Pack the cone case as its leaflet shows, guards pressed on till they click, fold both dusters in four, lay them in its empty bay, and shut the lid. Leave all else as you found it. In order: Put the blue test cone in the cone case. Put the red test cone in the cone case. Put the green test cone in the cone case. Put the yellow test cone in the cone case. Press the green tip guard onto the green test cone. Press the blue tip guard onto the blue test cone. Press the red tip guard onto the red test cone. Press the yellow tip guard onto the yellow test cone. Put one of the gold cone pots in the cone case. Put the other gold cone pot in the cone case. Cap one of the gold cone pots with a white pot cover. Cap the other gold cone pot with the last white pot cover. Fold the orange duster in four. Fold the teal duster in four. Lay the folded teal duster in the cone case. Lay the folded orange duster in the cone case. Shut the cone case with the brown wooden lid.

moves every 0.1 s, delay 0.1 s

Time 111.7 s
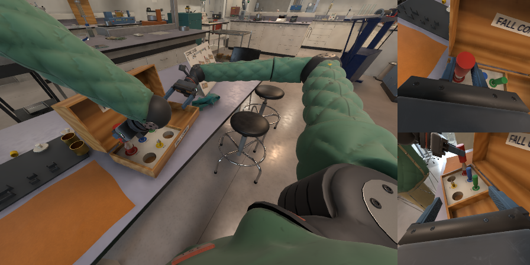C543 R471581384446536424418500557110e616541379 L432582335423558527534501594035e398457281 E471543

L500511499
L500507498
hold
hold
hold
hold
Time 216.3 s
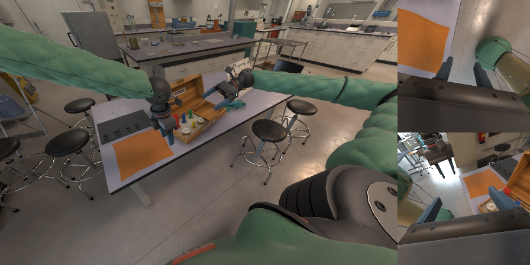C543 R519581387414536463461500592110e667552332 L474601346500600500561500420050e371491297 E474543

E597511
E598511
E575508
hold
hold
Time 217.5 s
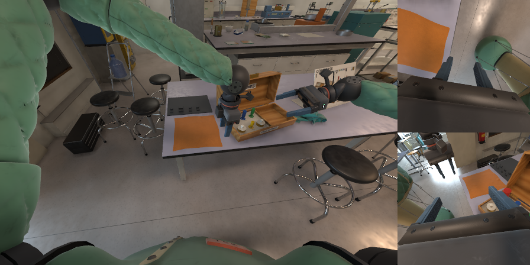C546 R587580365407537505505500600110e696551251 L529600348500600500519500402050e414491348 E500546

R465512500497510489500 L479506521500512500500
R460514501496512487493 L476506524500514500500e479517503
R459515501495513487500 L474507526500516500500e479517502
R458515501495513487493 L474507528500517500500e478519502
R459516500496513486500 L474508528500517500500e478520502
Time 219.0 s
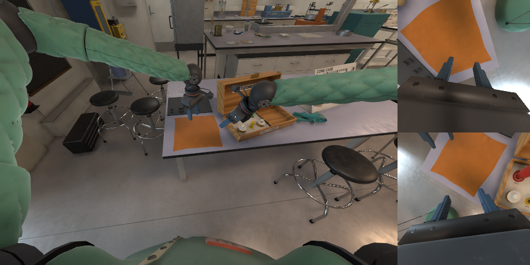C546 R529606366461587530568505573060e664525318 L492614389500600499441500420047e382513345 E500546

R462519499491515493497e444495555 L478512527501516500500
R462519499490515493500e444497551 L478513527500516500500
R463518498490515494496e442500546 L479514527500516500500
R463518499491516494500e443502542 L481516526501517500500
R463518499491515494497e443505538 L483518526501517500500
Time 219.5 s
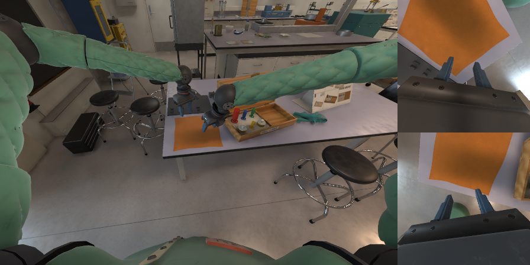C546 R510617366480595522586506551053e636522341 L481621403500600499420499440047e378521345 E500546

R462519498491515494500e440509536 L485520526501517500500
R462520498490515494497e441513533 L485522526501516500500
R461522498490515494500e442516530 L486522526501516500500
R460524499491515494500e443520527 L487524526500516500500
R461529499492513496500e447526523 L488523525500516500500
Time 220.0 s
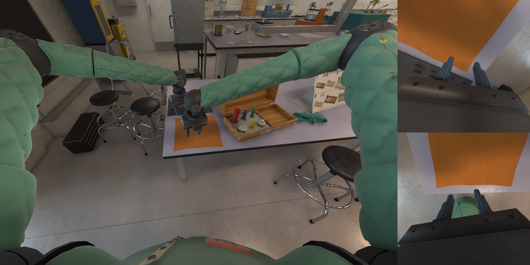C546 R491628365495599509597502526047e607526357 L474633417500600500406500466047e379531347 E500546

R463532498493511498500 L489521524501516500500
R470531498495508499500 L490518521501514500500
R479524498498505500500 L493514516501510500500
R489513499499503500500 L497507508501506500500
L500501502
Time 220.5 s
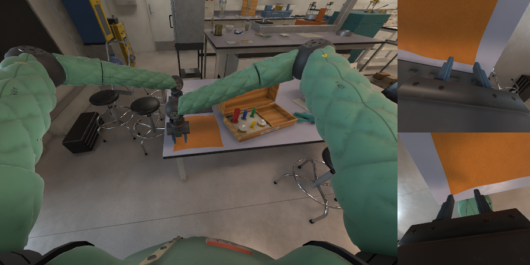C546 R476643365500600500599500510047e591537362 L469643427500600500401500489047e381539349 E500546

hold
L500498499
hold
hold
R501499499
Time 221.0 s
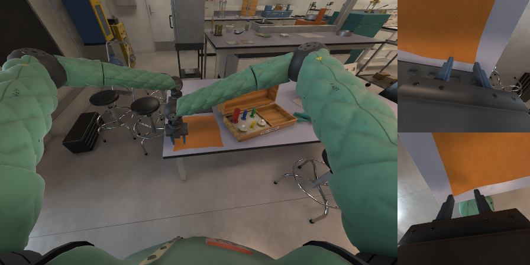C546 R475643365500600500600500510047e590537363 L468643428500600500400500490047e381539349 E500546

R502499499 L502498499
L502498499
hold
R501499499
hold
R500504499 L500504500
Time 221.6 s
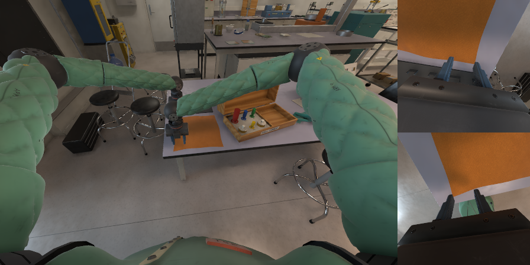C546 R475643365500600500600500510047e591538363 L469643428500600500400500490047e381539349 E500546

R500513499 L500513500
R499521500e493516503 L499520501e511517507
R499523501 L498522501
R499518500 L499517501
R500511499 L500510499
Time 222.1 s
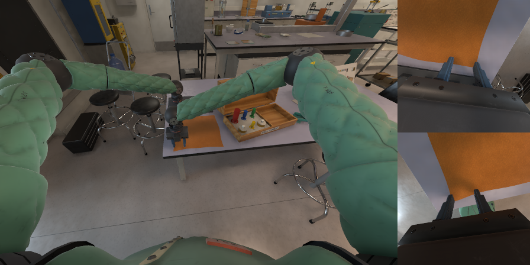C546 R475652365500600500600500510047e588543363 L468652429500600500400500490047e382544350 E500546

R501505498 L501504499
R501503499 L501503499
R501503499500500500497 L501503499
R501503499500500500496 L501503499500500500497
R501503499500500500509 L500503499499500500490
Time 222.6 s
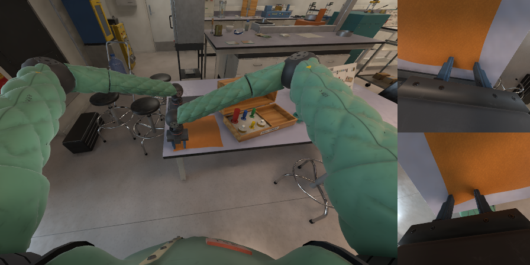C546 R474654366500600500600500510044e588544364 L468654429500600501400500490047e383545351 E500546

L501503499499500500490
L501503499500500500509
hold
hold
hold
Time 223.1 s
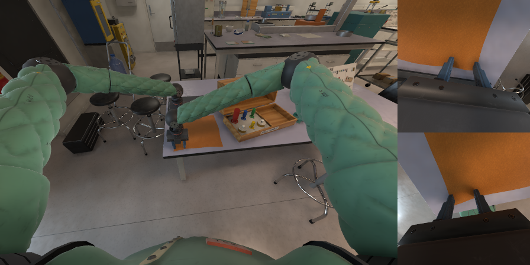C546 R474654366500600500600500510046e588544364 L468654430500600500401500490046e383545351 E500546

R501503499500500500494 L500503498500500500494
hold
hold
L501503499
R501503499500500500495 L501503499500500500495
hold
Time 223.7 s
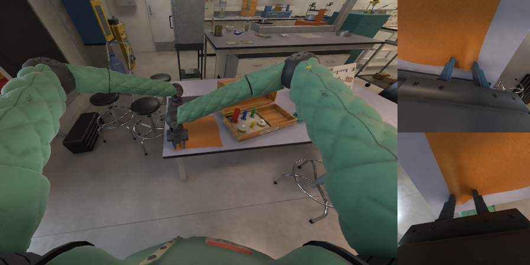C546 R474654366500600500600500510035e588544364 L468654430500600500401500490035e383545351 E500546

hold
hold
R501503499500500500494 L501503498500500500494
hold
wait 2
R501503499500500500495 L501503498500500500495
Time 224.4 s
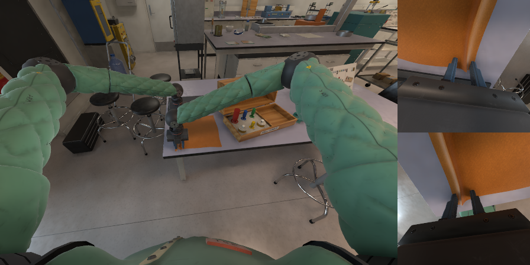C546 R474654366500600500600500510030e588544364 L468654429500600500401500490030e383545351 E500546

hold
hold
hold
R501503499500500500494 L501503498499500500495
hold
L501503499500500500500
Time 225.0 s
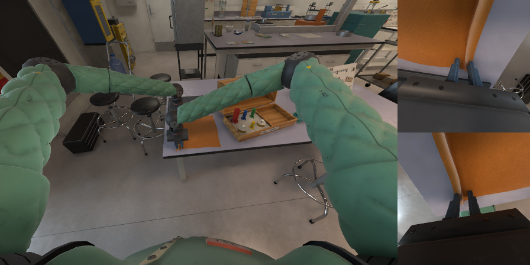C546 R474654366500600500600500510019e588544364 L468654429500600500401500490020e383545351 E500546

hold
R501503499500500500495 L500503498500500500494
hold
hold
hold
R501503499500500500495 L501503498500500500495
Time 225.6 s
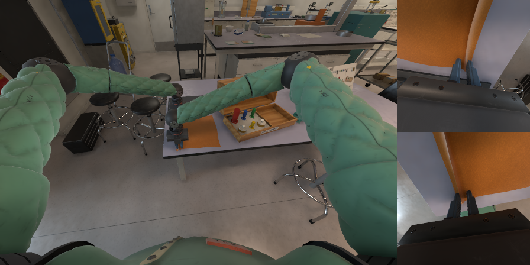C546 R474654366500600500600500510015e588544364 L468654429500600500401500490015e383545351 E500546

hold
hold
hold
R501503499500500500496 L501503499500500500497
hold
hold
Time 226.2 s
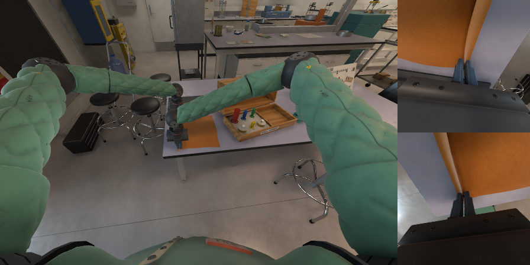C546 R474654366500600500600500510005e588544364 L468654429500600500401500490006e383545351 E500546

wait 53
R499498498500500498500 L499497498500500499500
R497492498501500497500 L496491498500500497500e496501498
R491484497501500495495 L491484498501500495495
R487479496501500494500 L487479496501500494500
R482481495501500493500e467487503 L483480494501500493500
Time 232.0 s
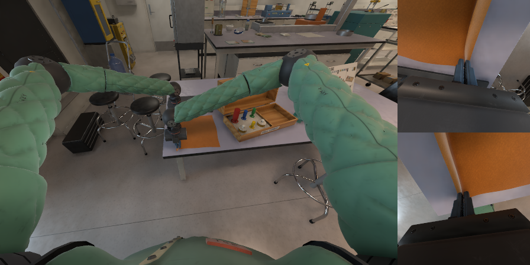C546 R472650365505600501599495510002e581540364 L465650428505600501401505490004e376543346 E500546

R481484495501500492500e463490503 L480483495501500492500
R480486496501500492500e462493502 L480486496501500492500
R480486497501500493500 L480487497501500493500
R479488496501499494500 L480489496501500494500
R479489495501499495500 L479488496501500495500e482504487
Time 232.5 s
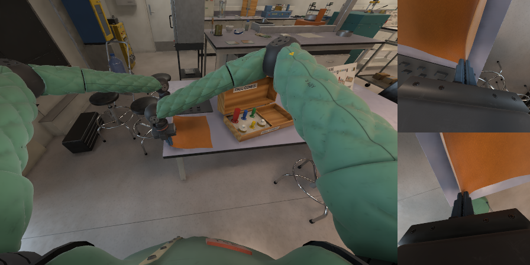C546 R462642363518598502598482510002e564533365 L455642427518598503402518490002e362543337 E500546

R478490495501500496500 L478489495501500496500
R479490495 L479489495
R490488497500500504500 L490489497499500503500
R504487500499500509500 L503487500498500508500
R515487502499500511500 L516487501498500512500
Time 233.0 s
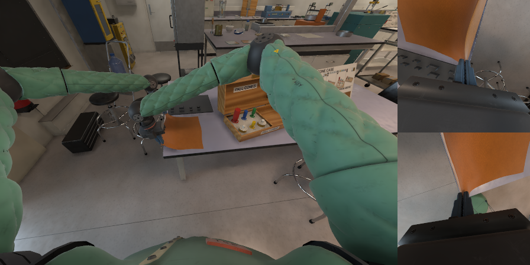C546 R454637362519598503598480510002e562532365 L447637425520598503403520490002e359541334 E500546

R518490502498500511500 L519489502499500512500e532488523
R519492502498500511500 L519491502499500512500e534489523
R519494502498500512500 L518494502498500512500e537493524
R519496501498500511500 L520495502498500511500e540493524
R521496502498500511500 L521495502498500511500e540496523
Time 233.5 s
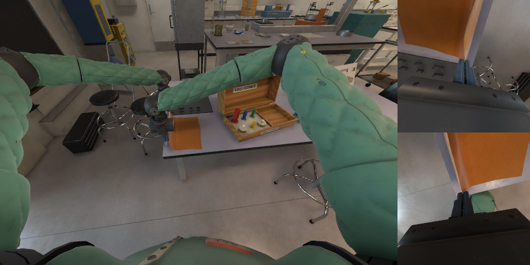C546 R462634363499600500599501510002e583535364 L455634427499600500401499490002e373533344 E500546

R519496502499500510500 L519495501499500510500e535498519
R515496501499500508500 L515496501499500508500
R508498500 L508497500500500505500
R502499499500500502500
hold
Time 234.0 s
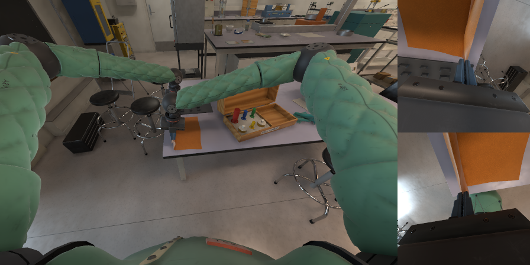C546 R468633364487599498599514510002e594538362 L461633428486599498402486490002e382530348 E500546

hold
hold
hold
R506498499499500503500 L507498499500500503500
R509498499499500506500 L512498500500500505500
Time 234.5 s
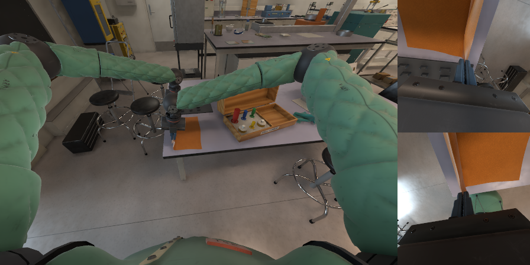C546 R468633364486599498598514510002e597538361 L461633428486599498402486490002e383530349 E500546

R514498500499500510500e532513492 L518498500499500508500
R517498501500500512500e537517489 L519498500499500510500e539502517
R518499501500500514500e542522487 L521500500499500511500e543502517
R518501500499501513500 L520502501500500510500e542504516
R517505499499500513500 L520507500500501510500e542509515
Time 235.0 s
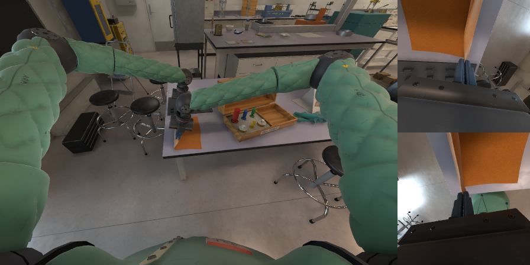C546 R475633365468595497594533510002e615545356 L470633428471596496405471490002e399528355 E500546

R517506501499500513500 L519508500500501509500e541511514
R518508500499500513500 L518510500499500509500
R518510501499500513500 L517511501499500508500
R518512500499500513500 L517512501500500508500
R517513500499500513500 L516512501500500507500
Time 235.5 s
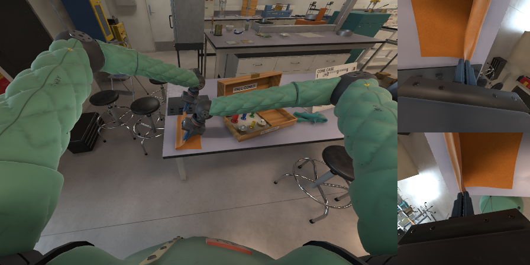C546 R484637366447585495584553509002e634558346 L479638429457590495410457491002e415531360 E500546

R517515500499500512500 L515514499500500506500
R516516501499500511500 L514514500500500506500
R515517500499500510500 L513515500500500505500e534519506
R514517500499500510500 L513515500499500505500
R512514500499500509500 L510512500500500504500
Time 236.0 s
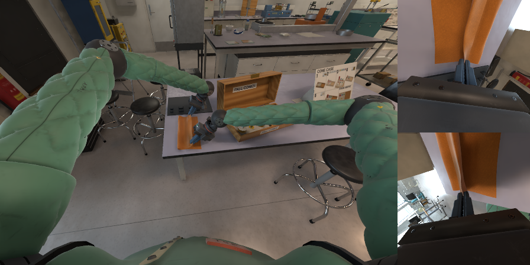C546 R493646366432573493572569508002e647573335 L487647430448585495415447491002e429537363 E500546

R510511500499500507500 L508510499500500503500
R504505499 L504504499
L501500499
hold
R499499499
